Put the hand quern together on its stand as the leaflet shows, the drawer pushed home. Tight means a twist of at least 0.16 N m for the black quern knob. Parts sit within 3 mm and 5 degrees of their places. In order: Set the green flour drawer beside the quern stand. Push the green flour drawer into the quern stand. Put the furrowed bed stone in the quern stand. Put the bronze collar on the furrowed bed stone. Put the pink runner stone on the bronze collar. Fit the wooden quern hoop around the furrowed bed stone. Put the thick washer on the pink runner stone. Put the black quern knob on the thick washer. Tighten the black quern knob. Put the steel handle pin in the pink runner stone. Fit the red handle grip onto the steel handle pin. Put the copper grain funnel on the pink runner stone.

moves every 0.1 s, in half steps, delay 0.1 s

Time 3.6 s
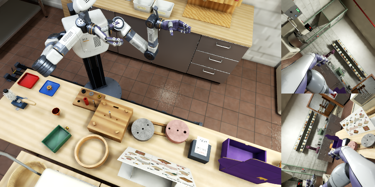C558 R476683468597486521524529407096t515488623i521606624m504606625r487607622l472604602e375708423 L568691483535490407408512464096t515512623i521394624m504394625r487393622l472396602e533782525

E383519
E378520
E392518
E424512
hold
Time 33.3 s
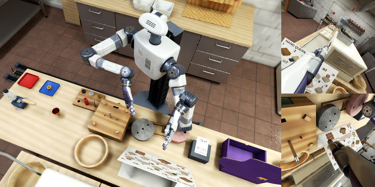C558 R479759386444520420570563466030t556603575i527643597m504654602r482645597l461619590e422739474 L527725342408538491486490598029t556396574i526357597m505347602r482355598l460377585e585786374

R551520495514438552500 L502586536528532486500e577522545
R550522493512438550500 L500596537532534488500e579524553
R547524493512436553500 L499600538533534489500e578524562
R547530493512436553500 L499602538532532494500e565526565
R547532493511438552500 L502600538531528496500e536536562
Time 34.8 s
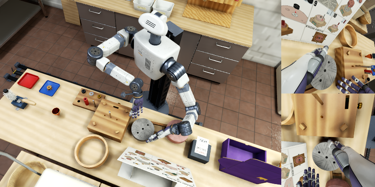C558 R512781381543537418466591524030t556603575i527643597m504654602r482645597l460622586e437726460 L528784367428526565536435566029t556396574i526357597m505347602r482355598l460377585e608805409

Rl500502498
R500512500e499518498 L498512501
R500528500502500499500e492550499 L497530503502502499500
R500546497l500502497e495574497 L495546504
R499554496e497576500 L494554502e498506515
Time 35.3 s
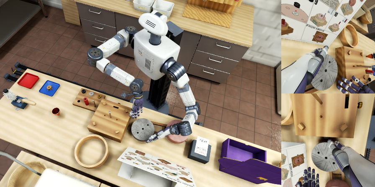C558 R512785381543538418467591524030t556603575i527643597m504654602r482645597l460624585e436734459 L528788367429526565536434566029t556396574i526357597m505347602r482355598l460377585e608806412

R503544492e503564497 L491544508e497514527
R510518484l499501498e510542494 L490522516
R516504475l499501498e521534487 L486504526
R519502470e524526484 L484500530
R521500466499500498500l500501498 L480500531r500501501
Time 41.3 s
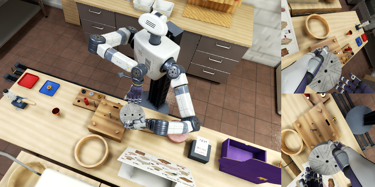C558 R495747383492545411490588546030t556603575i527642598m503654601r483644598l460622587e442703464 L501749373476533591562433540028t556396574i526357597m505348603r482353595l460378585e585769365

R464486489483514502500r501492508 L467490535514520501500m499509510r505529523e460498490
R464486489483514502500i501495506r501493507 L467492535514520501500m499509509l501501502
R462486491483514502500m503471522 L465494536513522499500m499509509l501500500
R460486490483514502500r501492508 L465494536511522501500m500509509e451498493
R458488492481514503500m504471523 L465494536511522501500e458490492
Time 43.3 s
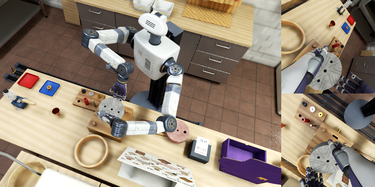C558 R465747392456545422510589545030t556603575i527642598m505655600r482645597l460623585e431704475 L466749381515533593573433512029t556396574i526357597m504347602r482353594l460376584e546758362

R480502486485504508500r502491509 L503506527l500501501
Ri500498502 L508498525
Ri500498502 Lr505530524
hold
hold
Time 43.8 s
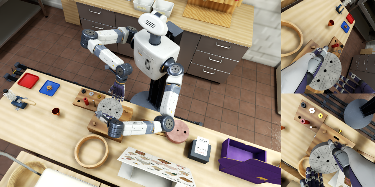C558 R463749393455545423511588545030t556603575i527643597m505655600r482645597l460623585e430705475 L465751382517532593573433510029t556396574i526357597m504347602r482353594l460377584e545758362

R482488486483502505500r503491510 L507492526509508492500l500501502e493496501
R481488487481502503500i500498502 L505492527508508491500e490486498
R478488490479502500500 L503490527505508488500e489482499
R475488493477502499500r503491509 L500488530505508485500e484478500
R471488494476502494500r503492508 L495486534503508482500e479468500
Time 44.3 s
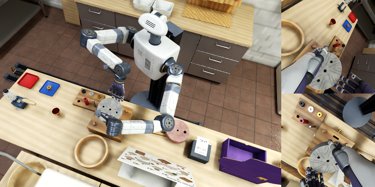C558 R462749394457544421515589542030t556603575i527643597m505655600r482645597l460623585e427706478 L463751383518534592569429513029t556396574i526357597m505347602r482353595l460377585e544754361

R468488497474504488500 L492486536500508479500e474460501
R466490498472504487500m501471524r502490510 L491486538500508476500l501501501e467462505
R466490498471504488500m500471524r502490510 L492488536499508474500m500509508e464462508
R469492495474506491500i499499502 L492490534501508477500l501501500e465468509
R472488490476508494500r502489511 L497490530503510482500l500501500e471472509
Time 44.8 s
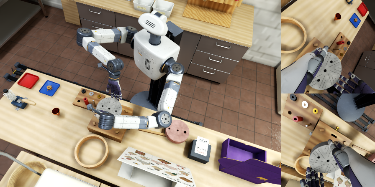C558 R458750397463542417529590533031t556603575i527644597m506656599r483646596l460623585e419712487 L459750385525540588558421519029t556396574i526357597m505347602r483353595l460378586e537743362

R480488486480508499500m499470524 L503492527m499509509l500501499
Ri498496504 L508492525509506492500m499508508r503530523l500500499
Ri498495505r502488512 Ll500499498
Ri498496503m499469524 Lm499508509l500499497
Ri499499501m498469524 Ll500498496
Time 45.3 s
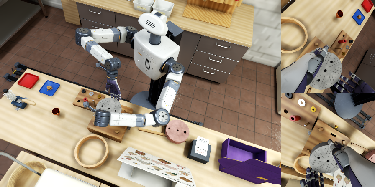C558 R457750397464542417533589531030t556603575i527643597m506655600r483645597l460623585e418713489 L458750386528541587556419520029t556396574i526357597m505347602r483353595l460378586e535741363

Rr502488511 Lm499509509l500497495
R482486486i499499501 L508492525512504492500r503529523l500497494
R480486486483508502500r502488511 L506494524511504488500m499509509l500497494
R480486486482508500500 L506494524509504486500l500497494e487486503
R478488484482508497500 L506492524509504486500m498509509l500499498e491484502
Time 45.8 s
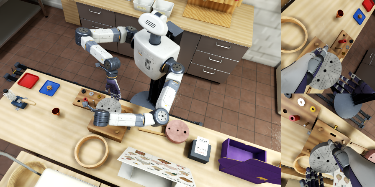C558 R456750397465542416535589530030t556603575i526643597m504655600r482645597l460623585e417714490 L457750386529541586553418521029t556396574i526357597m505347602r482353594l460375583e534739363

Rr503488512 L509490522509504489500l499500500e494490502
Ri500498502 Le495498504
Ll500501501
Ri501498502r503488511 Lm499509509r503529524l500500499
Ll501500500
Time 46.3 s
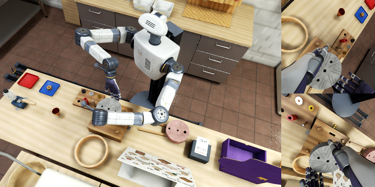C558 R456750397466542416537588529030t556603575i526642598m505654601r482644598l460623585e416715491 L457750386530541586552417521029t556396574i526357597m504346602r482353594l460377585e533737364

Ll500500499
R484488485483506505500r503489511 L511494525509502492500r503530524
R482492486480504504500m498470523 L512496526508500491500
R482496486480504504500r503489511 L511498528508498491500
R482496486 L511502528509500492500l500499498
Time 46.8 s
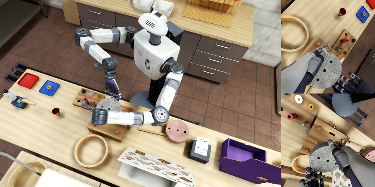C558 R456751397468541415538588528030t556603575i527642598m505654601r482645597l460623585e415717492 L457750386529543586551417524029t556396574i526357597m504346601r482352594l460378586e534737363

R485498483 L511506525l500499498
R484498482i500499502 L513506523m500510510l500499497
R484496482 L511502522l500499497
Ri500500501m497470523 L510498523m500510511l500498496
Ll500498495
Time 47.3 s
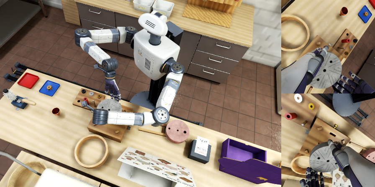C558 R456754397468541414538588528030t556603575i527643598m505654601r482645597l460623585e415718492 L457753386529543585550417524029t556396574i526357597m504346601r482352594l460378587e534738363

Ri500501500 Lm500511511l499497494
Ri500498502r504489511 Lm500509510l499497494
Ri500497503 Ll500500501
Ri500500499 Lm500510510r503530524l501503505
Ll500502503
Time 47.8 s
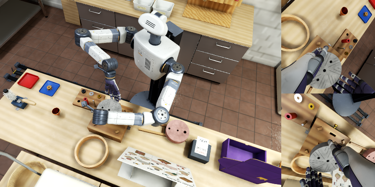C558 R456754397468541414538588528030t556603575i527642599m504654601r482645598l460623585e415718492 L457753386529543585550417524029t556396574i526357597m504346601r482352594l460376583e534738363

Rr504489510 Ll500501502
R483492483483508505500i500501498 L512496526
R483496483i500501497 L511502528511504491500m500511510
R483502483483510505500 L511508528r503530524
R481504482483510505500i499501497 L509512529511504491500m500512511
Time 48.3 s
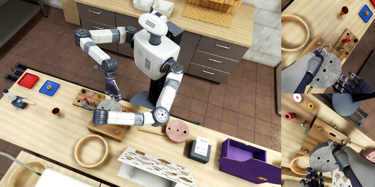C558 R456756398468540414539588527030t556603575i527643598m504655600r482645597l460623585e414719493 L457755387530544585550417525029t556396574i526357597m505346601r482352593l460377585e534738363

R480514483481508503500i499501497m497471523 L509520529509502492500l501502502
R480520483i500501497 L509528529508502491500m499512512r503529524
R481526485i500501496r505489511 L511534528m499513512l500501501
R483526483i500502495 L511536525l499499498
R481528482484510506500i500500497m498470524 L511536525m499513513
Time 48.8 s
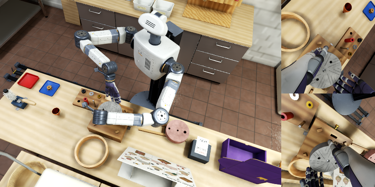C558 R455764398469539414540588526031t556603575i527644595m504655600r482645597l460623585e413725494 L457763387530545584549417527029t556396574i526357597m505346601r483352593l460378586e535742363

R483526483i501500500 L513536523
R483526483i500498503r505488512 L513536526m498513513
R483524483r505487512 L512534526513502491500r502529524
R483518480i500498503 L513528523m498513513
R481512482r504487513e500510497 L513524523r501529524
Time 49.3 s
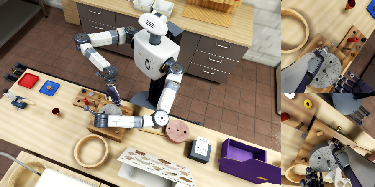C558 R455774398469539414541588525031t556603575i527643596m504655599r482645596l460623585e412730493 L457772388531545584549417527029t556396574i526357597m505346601r483352593l460377585e536747363

R481506482e502506496 L514518525
R483504483i499499502e502508496 L514516525m497513513
R484504482e499512498 L514510525
Rm499469524r505491508e500506497 L513504523l501501501
Ri499500500
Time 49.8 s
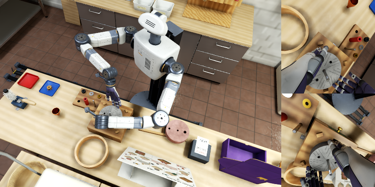C558 R455776398470540413542587525030t556603575i527643597m503654601r482640603l460623585e412731494 L457776388531546584549417527029t556396574i526357597m504346601r482352593l460377585e536749363

hold
Rr505493506 L511498522l500501502
R491500492m499471522r505495505 L505498509
R500498506i501500500r505495504 L496496493
R506482516r505497503 L491476484515502492500r501529523l500499499
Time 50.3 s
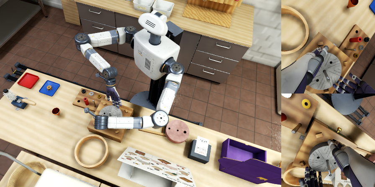C558 R456776399469539413542588524028t556603575i526643597m504650605r483637606l460623585e411731494 L456776386531544584549417526027t556396574i526357597m504350606r482356598l460378587e534749364

R510460520m499474519r504500500 L488446481513500497500m498512510r501527520e471468509
R510430520492506512500m499475517r501505495 L491416481515500511500r501524516
R510412518498504515500m500477514r497506494 L494402481517500528500m501500500r501513508
R511428512503502513500m501510494r496507492 L496426474505500549500m502491492r500485491
R508448506504502510500m501523485r497505494 L496460471490500565500m502489491r499479486
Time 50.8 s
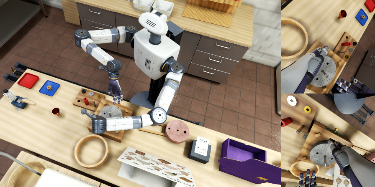C558 R459761404464535414534591522016t556604575i527643597m504626623r484642601l460623585e413720494 L453758381524543587564426518024t556396574i526357597m503357613r484377615l460377585e534743363

R503472503m501523484r498503497 L497486473481498572500m501491491r499482487
Rm500512489 L497490476477496576500m500494493r499490491e592538478
Rm500508492 L499492477477496574500r500493493
Rm500505494 L498494480479496567500
L500498484484496551500
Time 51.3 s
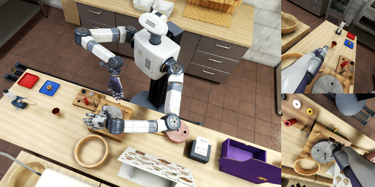C558 R459757405462534414532592522029t556604575i527643597m504652603r482645598l460623585e414718494 L451756374489563577594482529029t556396574i526357597m504347602r483356599l460377585e555753359

L501500489488498535500r500499499
L499498496495498518500
L499500498
hold
hold
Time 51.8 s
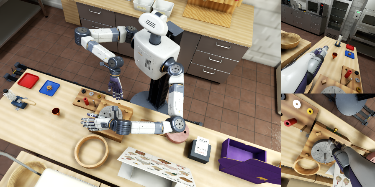C558 R459757405462534414532592522029t556604575i527643597m504653602r482645598l460623585e414718494 L450756372477564573595500531029t556396574i526357597m504347602r483355598l460377585e560757359

hold
B497506507
B490518519
B482533533
B477545544
L515496493500500503500 B475553552
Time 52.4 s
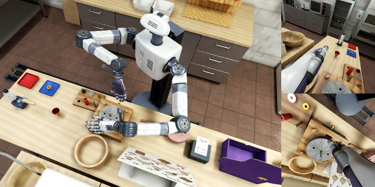C558 R472757397468534412532592524029t556604575i527643597m504653602r482645598l460623585e426718480 L466756365473565571593499536029t556396574i526357597m504347602r483355598l460377585e583757357

R509498496501500502500 B476555553
B480552550
B485542541
B490530529
B496515515
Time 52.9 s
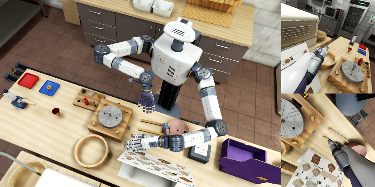C558 R518757375483535408526592530029t556604575i527643597m504653602r482645598l460623585e455717451 L517756342460564565585500552029t556396574i526357597m504347602r483355598l460377585e628757355

hold
hold
R490502503
hold
hold
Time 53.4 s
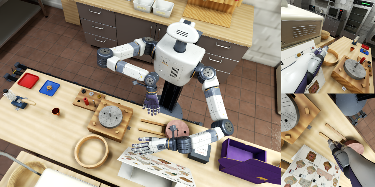C558 R520757375484535407526592530029t556604575i527643597m504653602r482645598l460623585e455718450 L519756341460565565585500553029t556396574i526357597m504347602r483355598l460377585e629757355

hold
hold
hold
hold
hold
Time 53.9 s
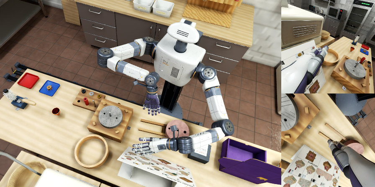C558 R520757374484535407526592530029t556604575i527643597m504653602r482645598l460623585e455718450 L520756341460565565585500553029t556396574i526357597m504347602r483355598l460377585e630757355

E495500
E477500
E453500
E439500
E447500
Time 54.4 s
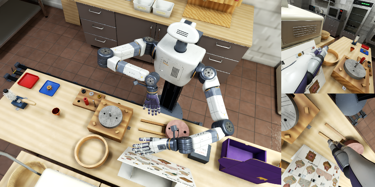C558 R521757374484535407526592530029t556604575i527643597m504653602r482645598l460623585e455718450 L520756341460565565585500553029t556396574i526357597m504347602r483355598l460377585e630757355

hold
hold
hold
hold
hold
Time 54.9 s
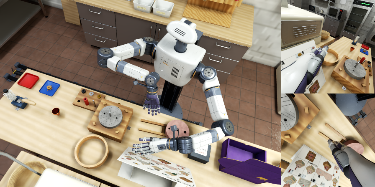C558 R521757374484535407526592530029t556604575i527643597m504653602r482645598l460623585e455718450 L520756341460565565585500553029t556396574i526357597m504347602r483355598l460377585e630757355

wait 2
Rt504498501i498498502m500498502
Rt520479513i495490511m499477517r500489510l500498502
Rt520450531i491476520m499424519r502450523l502479515
Rt496422545i491468522m501399484r506409502l512436513
Rt452410537i493473515m503421455r507412464l517422482
Rt446431519i497485507m502467455r505449448l513443459
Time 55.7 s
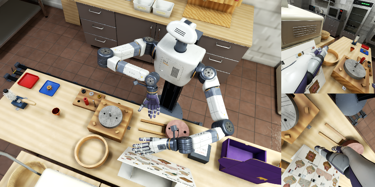C558 R521757374484535407526592530029t570543613i517616619m505559608r487570614l468577604e455718450 L520756341460565565585500553029t556396574i526357597m504347602r483355598l460377585e630757355

Rt457460502l509481464
Rl504499484
Rt491494498m500500498r500500496l502500495
hold
hold
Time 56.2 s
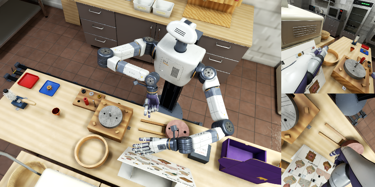C558 R521757374484535407526592530072t516488623i515606623m506544575r490540567l479539560e455718450 L520756341460565565585500553029t556396574i526357597m504347602r483355598l460377585e630757355

Rr500500499
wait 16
R491502508499506490500t500507502i500494502
R479504516498514477500t500517502i500482502
R464508526498524462500t500516501
R454508536497532452500t500511500i500488500
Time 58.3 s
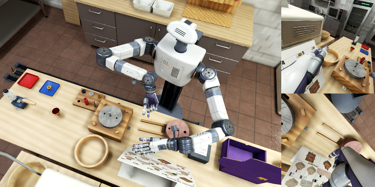C558 R517758377481536409541587526050t515502625i515590626m506544574r490540566l479539560e450722455 L520756341459565565585500553029t556396574i526357597m504347602r483355598l460377585e630757355

R445512544498538440500t500509499i500490499
R441512545498540435500t500503500i500499500
R436514546498544432500t501516499i501486499m500500499r500500499l500500499
R438514545498544435500t500505500i500495500m500499500r500501500l500501500
R441518545501546435500t500504500r500501500l500500501
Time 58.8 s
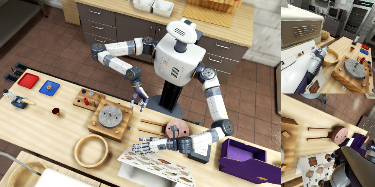C558 R501762389472548417587550500029t516516624i516576625m506544574r490540566l479539559e438737483 L520756341459565565585500553029t556396574i526357597m504347602r483355598l460377585e630757355

R444518542504544438500t500509499i500490499l501500500
R450516537503538446500t502527494i503473493m500500497r500500497l500500497e495520603
R459514529504532456500t500505500i500495500m500501500r500499500l500500499
R470512521503524468500t499490501i499512502l500500501
R478508514503518476500m500500502r500500502
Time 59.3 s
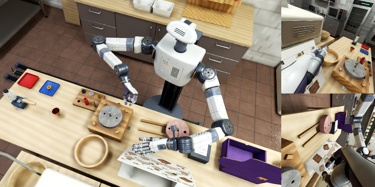C558 R490766398472563428595509472016t516525624i516568625m506544573r490540565l479539559e437743506 L520756341460565565585500553029t556396574i526357597m504347602r483355598l460377585e630757355

R479508513503516479500
R476510516503518476500
R465514523505528463500
R451520533506538452500
R444524539506544444500
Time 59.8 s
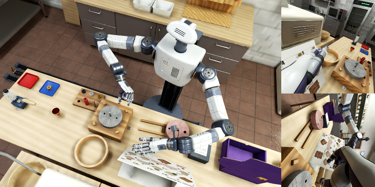C558 R482770403477573436586484451030t515516624i515577625m506543574r490540566l479539560e439744519 L520756341460565565585500553029t556396574i526357597m504347602r483355598l460377585e630757355

R442526541508548440500
R440528540509550438500
R438530542508552440500
R438530542509552441500
R439532543509554441500
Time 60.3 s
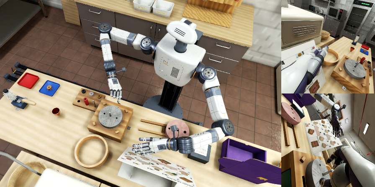C558 R467777415494585448539454420030t515516624i515577625m506543574r490540566l479539560e447740539 L520756341459565565585500553029t556396574i526357597m504347602r483355598l460377585e630757355

R439534543509554441500
R438536545509556444500
R439538543509556447500
R439540543507558448500
R441540542506558449500e522504531 Le500498500
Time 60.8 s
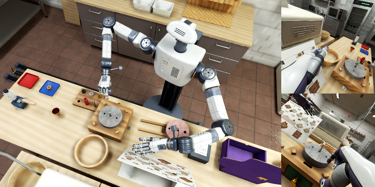C558 R453787426513587452473457414030t515516624i515577625m506543574r490540566l479539560e453735549 L520756341460565565585500553029t556396574i526357597m504347602r483355598l460377585e630757355

R441540542506558449500
R441542542506560449500
R442548546507564451500
R445546544505562455500
R450542540505558461500
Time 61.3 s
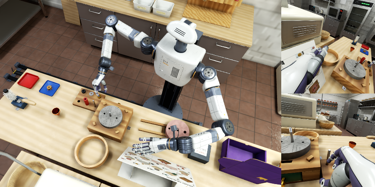C558 R437799438523581445417487446030t515516624i515577625m506543574r490540566l479539560e458738555 L520756341460565565585500553029t556396574i526357597m504347602r483355598l460377585e630757355

R460534530505544469500
R472524522504532478500
R485512510502516487500
R494504502502506496500
R500500500
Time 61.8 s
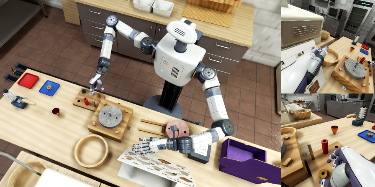C558 R432803442523579443407500463030t515516624i515577625m506543574r490540566l479539560e458738555 L520756341460565565585500553029t556396574i526357597m504347602r483355598l460377585e630757355

hold
R500500500
R502516496
R503534489
R505542485
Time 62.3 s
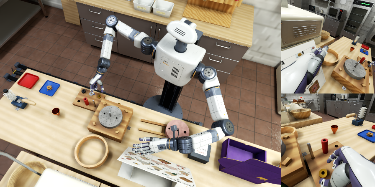C558 R432806441523579443407500463030t515516624i515577625m506543574r490540566l479539560e457739554 L520756341460565565585500553029t556396574i526357597m504347602r483355598l460377585e630757355

R505540485
R505526490
R503512497
hold
hold
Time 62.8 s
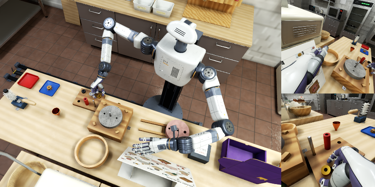C558 R433812439523579443407500463029t516516624i516578625m506543574r490540566l479539560e454740550 L520756341460565565585500553029t556396574i526357597m504347602r483355598l460377585e630757355

Rt499504501i499496500
Rt499505500i499495500
hold
Rt499505500i500494500
Rt499504500i500494500
Rt499504500i500494500
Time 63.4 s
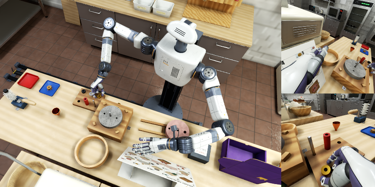C558 R433812439523579443407500463020t516522625i515571626m506543574r490540566l479539560e454740550 L520756341460565565585500553029t556396574i526357597m504347602r483355598l460377585e630757355

Rt499505500i500494500
Rt499505500i500493500
Rt499505500i500493500
Rt499505500i500492500
Rt499504499i500494498
